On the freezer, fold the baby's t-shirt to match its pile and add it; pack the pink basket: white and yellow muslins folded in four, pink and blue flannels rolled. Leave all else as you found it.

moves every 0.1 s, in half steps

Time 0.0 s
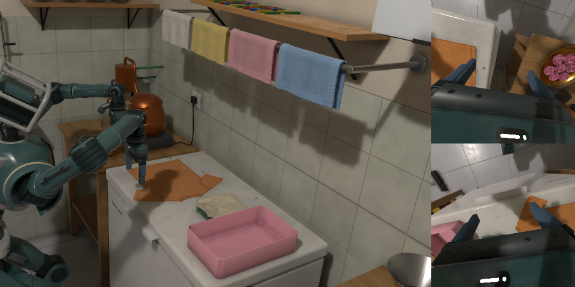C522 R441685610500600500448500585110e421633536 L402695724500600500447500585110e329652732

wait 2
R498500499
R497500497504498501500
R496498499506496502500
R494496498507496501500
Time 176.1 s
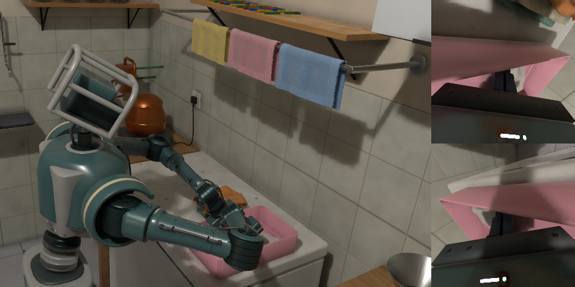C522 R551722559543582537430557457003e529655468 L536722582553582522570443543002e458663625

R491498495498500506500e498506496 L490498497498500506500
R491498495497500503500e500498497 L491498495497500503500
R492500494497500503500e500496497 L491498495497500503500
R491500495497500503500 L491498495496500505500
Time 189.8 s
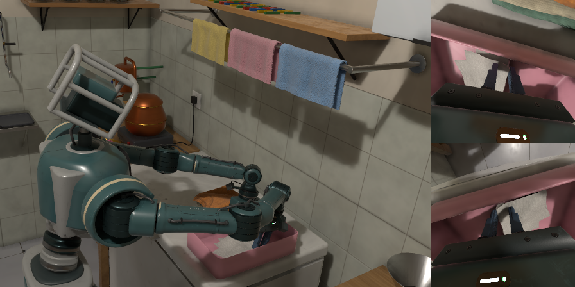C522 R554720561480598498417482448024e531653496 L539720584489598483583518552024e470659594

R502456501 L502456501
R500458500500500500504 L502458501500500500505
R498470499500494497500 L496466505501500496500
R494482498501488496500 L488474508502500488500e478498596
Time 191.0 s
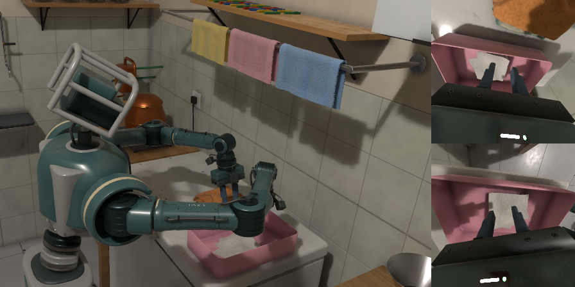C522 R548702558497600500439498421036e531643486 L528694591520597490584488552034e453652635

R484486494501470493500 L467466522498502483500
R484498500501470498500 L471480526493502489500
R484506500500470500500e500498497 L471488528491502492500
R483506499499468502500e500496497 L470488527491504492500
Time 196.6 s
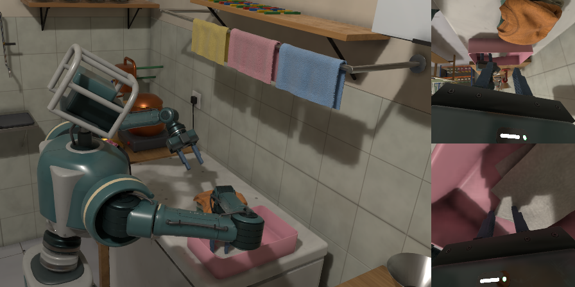C522 R520726559500600500600500508036e531654487 L495677621553569450582474551044e395660661

R500508500
hold
hold
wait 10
R500506500499500502497
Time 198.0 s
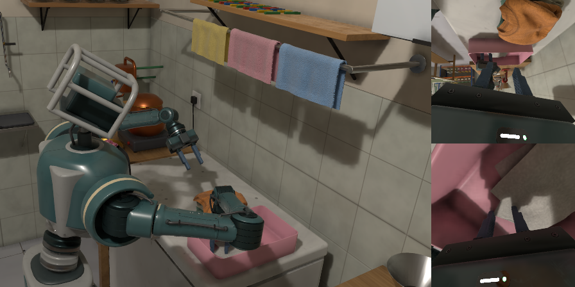C522 R520726559501600500600499508036e531654487 L495676621553568450582474551044e395660661

R503506500
R503508500499498502494
R503506500
R501506498500500503497
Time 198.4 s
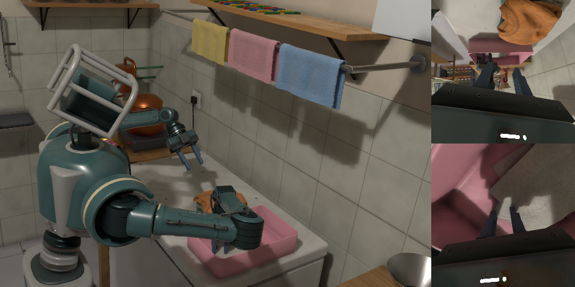C522 R521726559501600500600499509029e531654487 L495676621553568450582474551044e395660661

R503508500
R503508500500500500496
R503508500
R503506500499500502496
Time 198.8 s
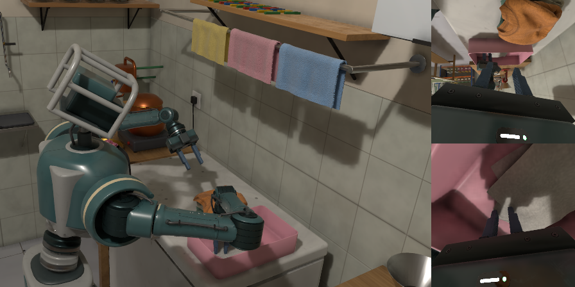C522 R522726559501600501600499509018e531654487 L495676621553568450582474551044e395660661

hold
R503508500499500502497
R504508498
R504506498499500502496
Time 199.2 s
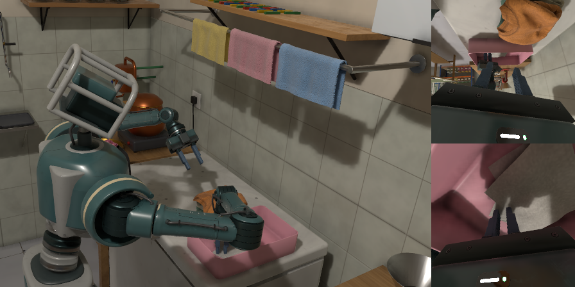C522 R523726559501600500600499508011e531654487 L495676621553568450582474551044e395660661

R506508499
R503508500500500500497
R504508498
R501506498499500502497
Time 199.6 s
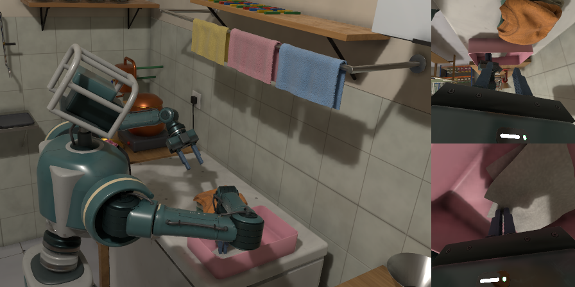C522 R524726560501600501600499508001e531654487 L495676621553568450582474551044e395660661

R504506498
R503508500
R503508500
R504508498
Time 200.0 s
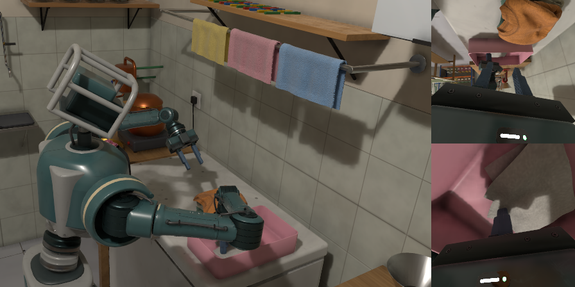C522 R524726560501600500600499508000e531654487 L495676621553568450582474551044e395660661

hold
hold
R501506498
hold
R501508498
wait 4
R500498500501498493500
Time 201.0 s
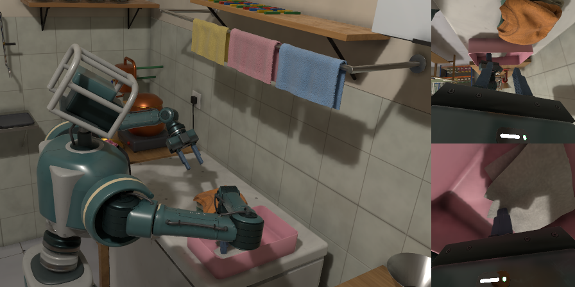C522 R524726560501600500600499508000e531654487 L495676621553568450582474551044e395660661

R501494498500496487510
R500496497500498490500
R496498499501498496519
R496500499
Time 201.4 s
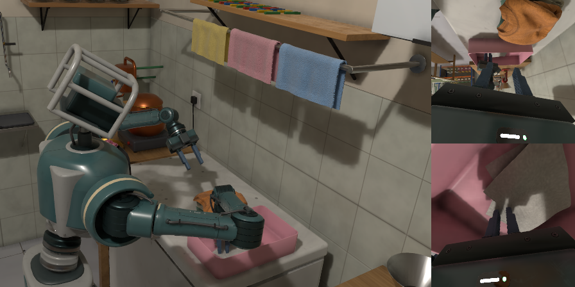C522 R524725559507600501599493510019e531653487 L495676621553568450582474551044e395660661

R497500497500500500511
R495500496
R495500496500500500511
R497500497
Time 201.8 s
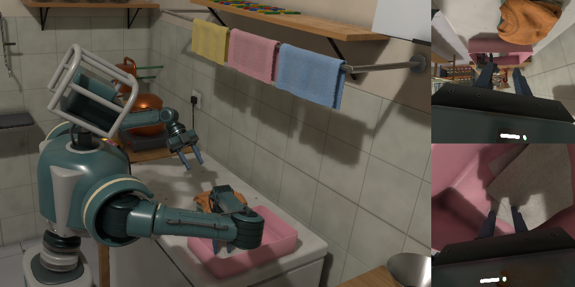C522 R523725559507600501599493510039e531653486 L495676621553568450582474551044e395660661

R496500499
hold
hold
hold
R500502500
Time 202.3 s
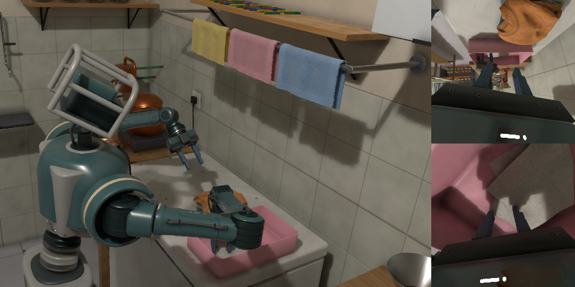C522 R522725558507600501599493511040e531653486 L495677621553568450582474551044e395660661

R500504500
R500506500
R500506500
R500508500
hold
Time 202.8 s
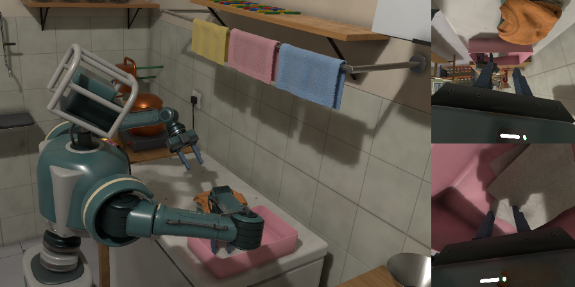C522 R522726558507600501599493511040e531654486 L495676621553568450582474551044e395660661

R500508500498502499500
R500506500
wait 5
R500504500
hold
hold
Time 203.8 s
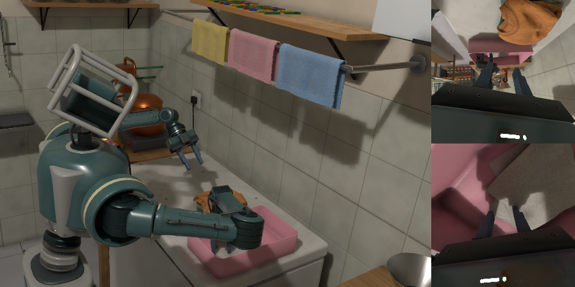C522 R522726559507600500599493510040e531654487 L495677621553568450582474551044e395660661

R500506500501500498496
hold
R504506498498500499494
hold
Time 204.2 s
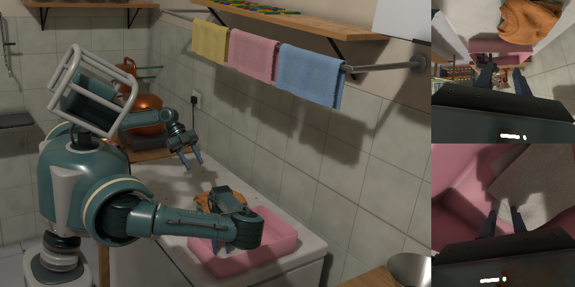C522 R522726559508600501599492510032e531654487 L495676621553568450582474551044e395660661

R506506499498500499497
hold
R504508498500500500496
R504508498
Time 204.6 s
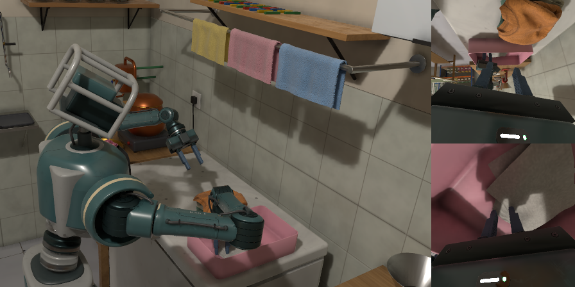C522 R523726559507600501599493510025e531654487 L495676621553568450582474551044e395660661

R506506499498500499496
hold
R504506498500500497497
R504508498
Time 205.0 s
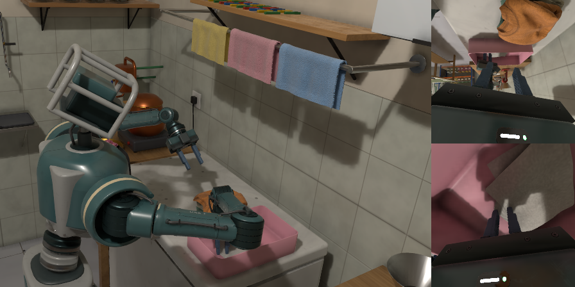C522 R523726559508600501599492510018e531654487 L495676621553568450582474551044e395660661

R506506499500500500496
hold
R506506499500502500496
R504508498
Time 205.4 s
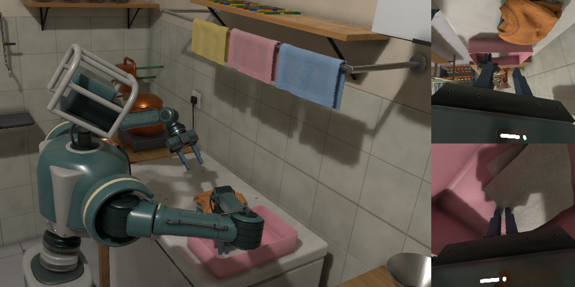C522 R524726559508600501599492510010e531654487 L495676621553568450582474551044e395660661

R504508498498500499497
R504506498
R504506498500500500497
R506508499500500500500
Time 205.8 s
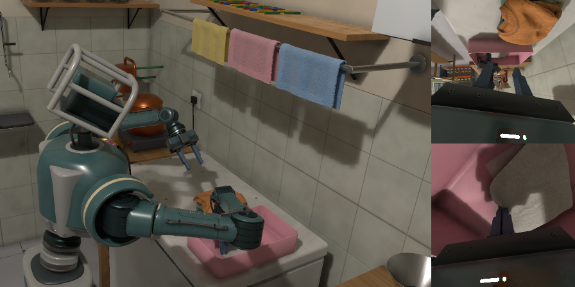C522 R524726559508600501599492510001e531654487 L495677621553568450582474551044e395660661

hold
R504506498
hold
R504508498
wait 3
R501506498
hold
hold
R501508498
hold
hold
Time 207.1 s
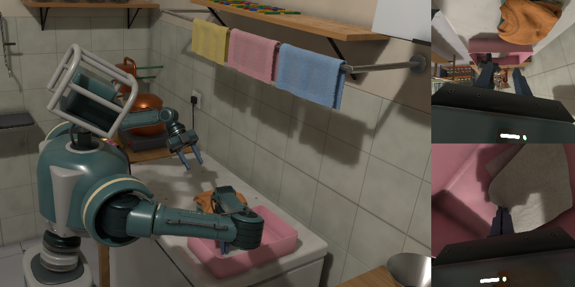C522 R525726559508600501599492510001e531654487 L495676621553568450582474551044e395660661

R503486500
R507470498
R509460502
R506458502
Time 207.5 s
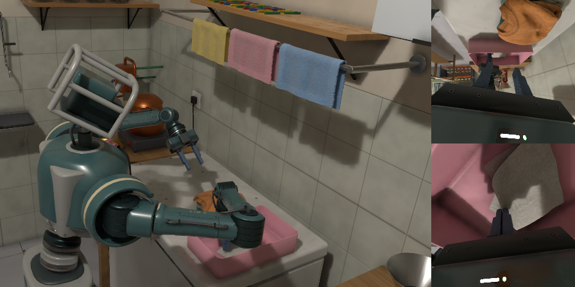C522 R526721559508600501599492510001e531651486 L495677621553568450582474551044e395660661

R506458502
R506458502499500502500
R506458502
R505458504
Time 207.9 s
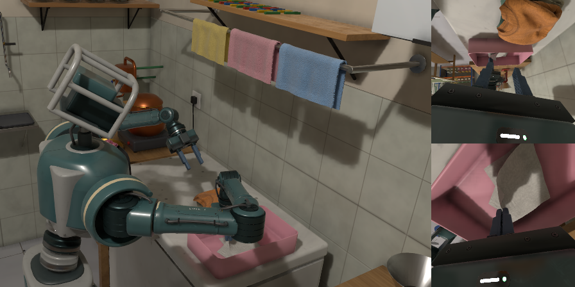C522 R528712560507600500599493510001e531647486 L495676621553568450582474551044e395660661

R505458504
R505458504
R505458504
R506460502501498498500
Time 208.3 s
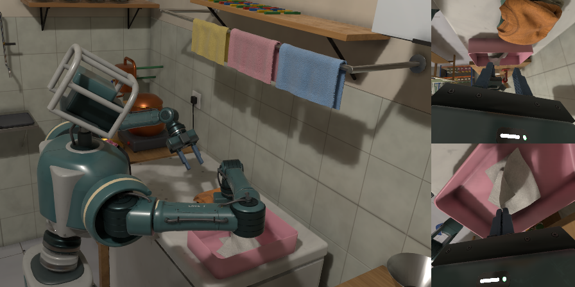C522 R529702560507600500599493510001e531643486 L495677621553568450582474551044e395660661

R505458504501496496500
R503458503501496496500
R503458505501496496500
R503458505501496496500
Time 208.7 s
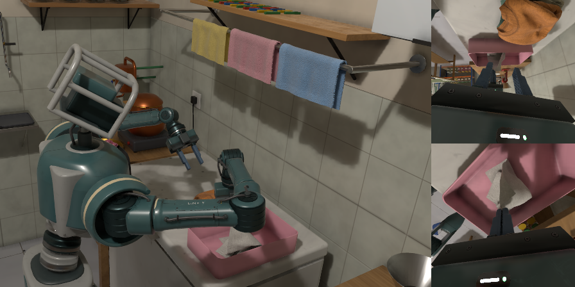C522 R530693561511599502599489513001e531639486 L495677621553568450582474551044e395660661

R503458505502496494500
R503458505502496494500e496474502
R503458505504496495500e496474499
R502458507504496495500
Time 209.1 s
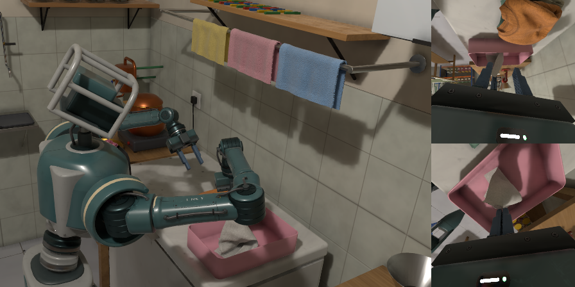C522 R530683563514599504598485516001e530634486 L495677621553568450582474551044e395660661

R502458507502496494500
R501458508501496496500
R502460507501496496500
R501462506502496494500
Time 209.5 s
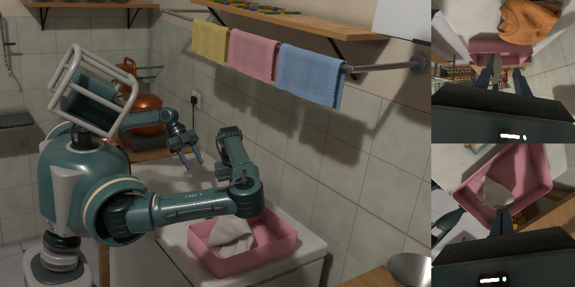C522 R531674564518598506596481519001e529630487 L495677621553568450582474551044e395660661

R499476504
R499492502
hold
hold
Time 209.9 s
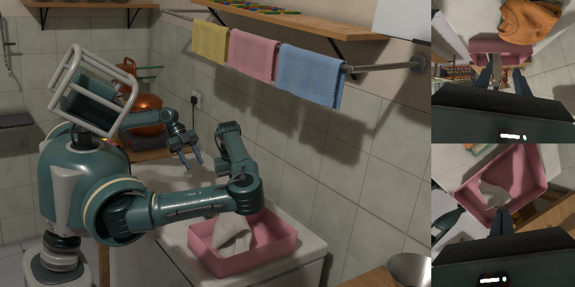C522 R531671565520598507596479519001e529628487 L495677621553568450582474551044e395660661

hold
hold
hold
hold
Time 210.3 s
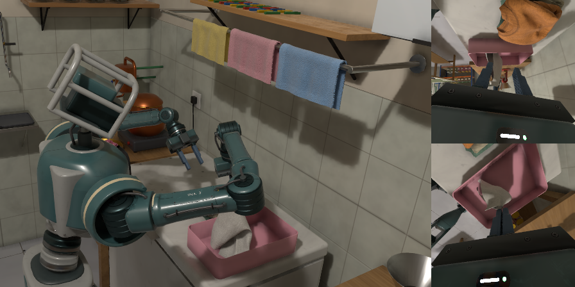C522 R531671565520598507596479519001e529628487 L495677621553568450582474551044e395660661

hold
hold
hold
hold
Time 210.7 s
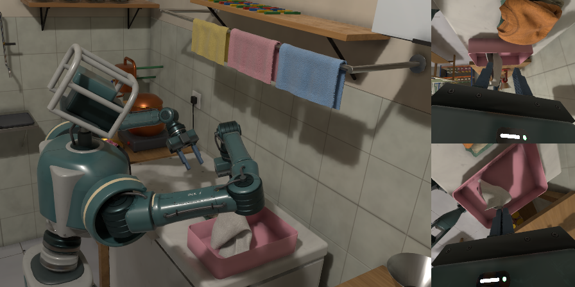C522 R531671565520598507596479519001e529628487 L495677621553568450582474551044e395660661

hold
hold
hold
hold
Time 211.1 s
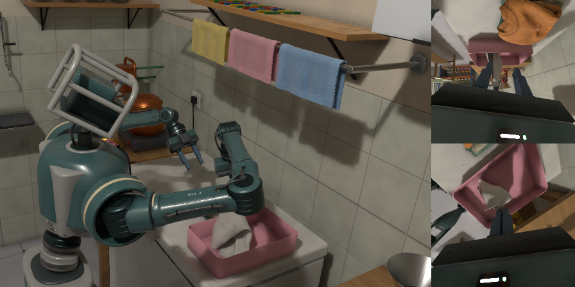C522 R531671565520598507596479519001e529628487 L495677621553568450582474551044e395660661

hold
hold
hold
hold
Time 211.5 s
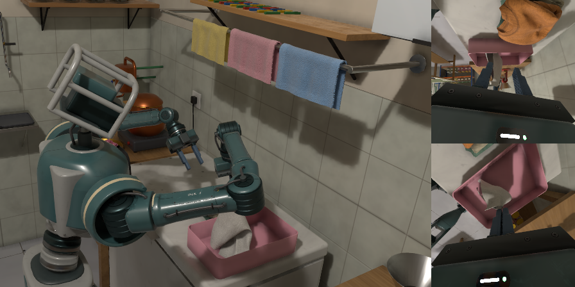C522 R531671565520598507596479519001e529628487 L495677621553568450582474551044e395660661

hold
R501480506503500497500 L498502496494496501500
R498460512506498492500 L496504492490492502500
R494452513506498489500 L496506492490490502500
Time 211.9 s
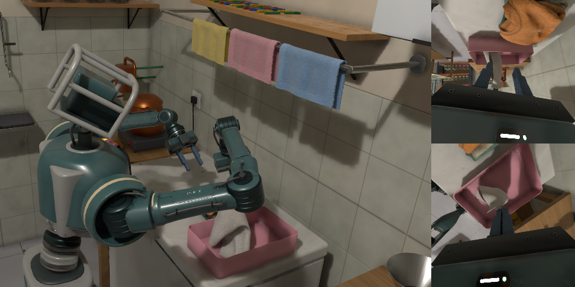C522 R530666566523597510595475520001e528626488 L495677620554567449580477555044e394660661

R494454513506500489500 L496506492493490502500
R497454516506500489500 L496506492493490502500
R497454516506500489500 L496506492490490502500
R496454515506500489500 L496508492490492502500
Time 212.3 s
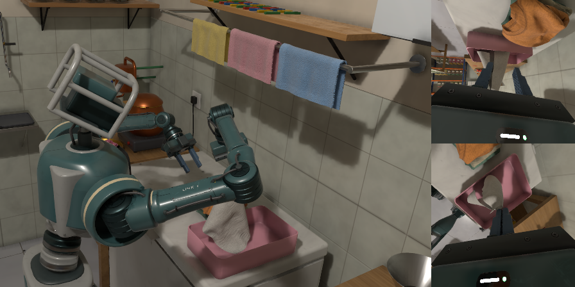C522 R530657569530595514593468518001e527621490 L494678618557565449576481562044e392661661

R494456516508500491500 L496506492490492502500
R495456519508500491500 L496506492490490502500
R496456517506500489500 L496506492492490504497
R495456519506500489500 L496506492492492504500
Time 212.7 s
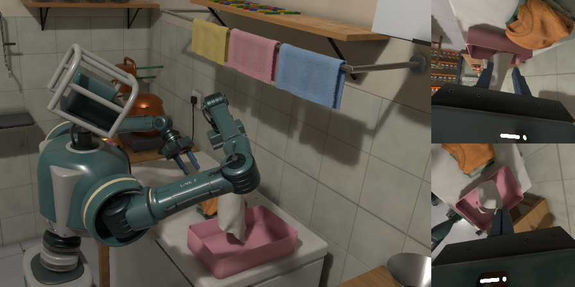C522 R528646573537591519590459516001e524616493 L493680616559562449572488568041e389661661

R492458519508498491500 L496506492492492501500
R493458521509498492500 L496508492490490502500
R493458521509500492500e485474511 L496506492490490502500
R494458523508500491500 L496506492490490502500
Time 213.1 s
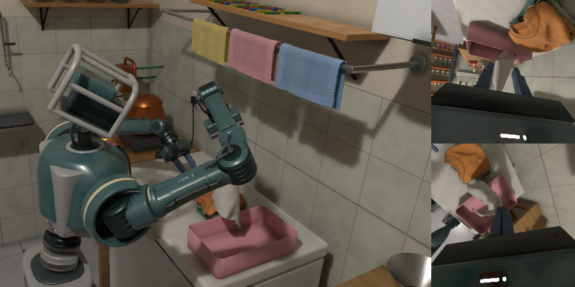C522 R527636578543587525587453514001e522612495 L493681615562559449567494574041e387662660

R492460525509498489500 L495506491490492502500
R491460526509498489500 L496506492492492504500
R492464522509500492500 L498506493493492502500
R496476515 L498504496494494501500
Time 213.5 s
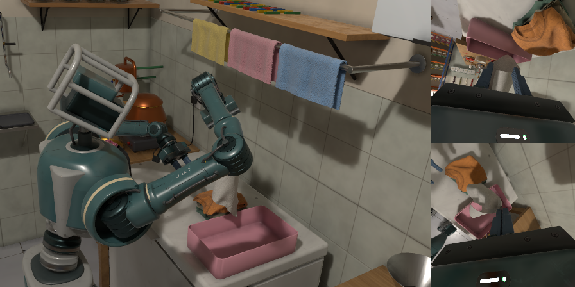C522 R525628583548582530584446511001e519607498 L492683613564557449562500578041e385662660

hold
hold
hold
hold
